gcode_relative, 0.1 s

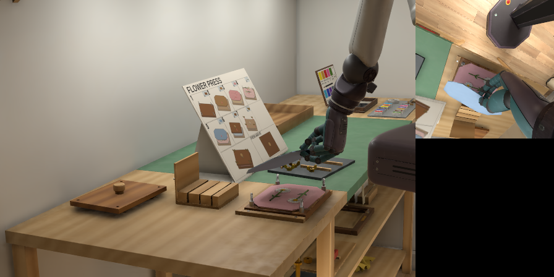R 451 -61 137, 87 18 -47, -48 5 -88, 0, tips 15 40 124, 24 52 125, 6 52 125, -10 42 56, -22 41 52. Base. Camera -477 1111 505, 72 -66 -22, -68 -73 -4

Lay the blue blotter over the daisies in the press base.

G91 G1 X-3.4 Y-0.5 Z-4.4 A-1.3 B-0.6 C2.2 S0.0
